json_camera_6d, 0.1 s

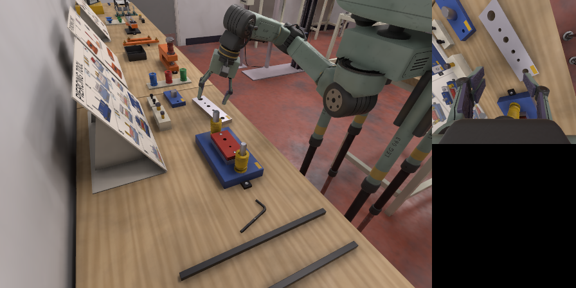R -11 -164 793, -31 71 64, 95 27 16, 76. Base. Camera 477, 3 -77 -64
{"arm": {"position": [-0.011, -0.164, 0.793], "rotation": [0.058, -0.653, 0.755, 0.949, 0.271, 0.161], "gripper": 0.076}, "base": [0.000, 0.000, 0.000]}

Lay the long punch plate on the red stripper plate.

{"arm": {"position": [-0.013, -0.165, 0.832], "rotation": [-0.267, -0.667, 0.695, 0.948, -0.050, 0.316], "gripper": 0.076}, "base": [0.000, 0.000, 0.000]}
